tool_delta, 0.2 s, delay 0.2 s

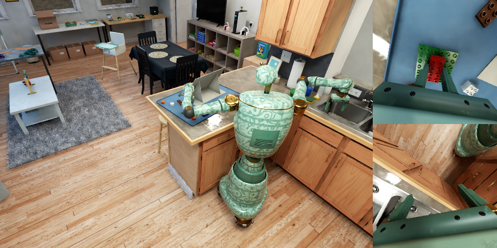R 1149 917 1417, 0 100 0, -99 0 12, 110. L 25 1063 1618, 1 100 -1, 59 0 81, 30. Base. Camera 1098, 0 60 80, 100 0 0

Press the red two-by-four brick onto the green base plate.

R500500500 L500499509500500500471 B500500500
